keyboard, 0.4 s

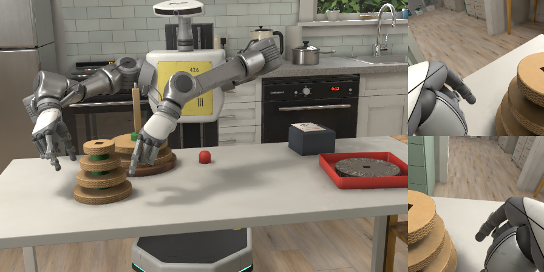R -378 371 1189, 39 92 -10, -25 0 -97, 46, tips 12 8 134, 16 93 136, 7 47 80, -11 43 71. L -179 375 1148, -39 92 7, 15 -1 99, 49, tips 11 -6 134, 16 -96 135, 7 -47 80, -11 -43 71. Base. Camera 1240, -1 25 97, 100 2 0

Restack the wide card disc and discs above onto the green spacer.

R> d14 f42 s3 L> a14 f40 w3 x4 thumb 1 0 1 index 0 1 0 middle 0 0 2 ring 0 -1 0
